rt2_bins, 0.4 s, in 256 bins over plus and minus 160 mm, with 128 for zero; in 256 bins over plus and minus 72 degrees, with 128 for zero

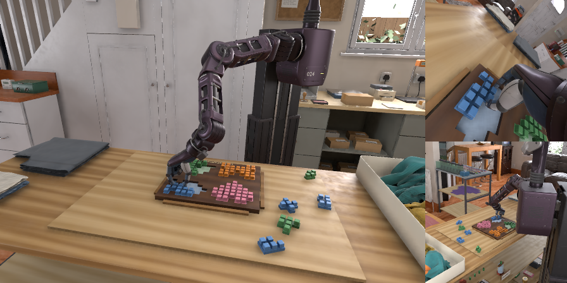R 254 -642 37, 2 -2 -100, -57 -82 0, 17, tips 12 18 104, 12 57 105, 5 38 52, -8 36 47, -18 35 43. Base. Camera 913 -838 444, -84 40 -36, 41 91 3

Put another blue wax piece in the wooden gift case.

0 128 128 136 128 128 128 142 129 111 129 129 146 129 128 127 131 128 128 131 128 128 130 128 128 128
